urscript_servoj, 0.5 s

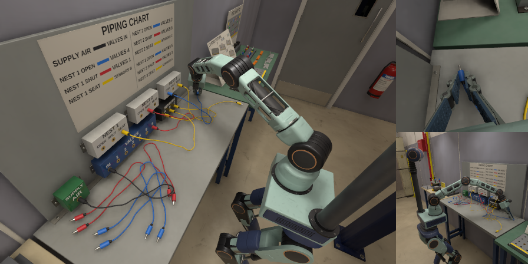R joints 17 62 -26 59 -1 40 50, 637 -460 24, 14 -51 -85, -96 -26 0, 13. Torso joints 328. Base. Camera 204 568 696, 27 -69 -67, -90 -43 8
servoj([0.2904, 1.0755, -0.4611, 1.0352, -0.0174, 0.6933, 0.8731])
rq_move(230)
set_torso([0.328])
set_base([0.000, 0.000, 0.0000])

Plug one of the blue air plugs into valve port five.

servoj([0.2165, 0.8541, -0.4883, 1.3096, -0.0494, 0.6304, 0.8358])
rq_move(254)
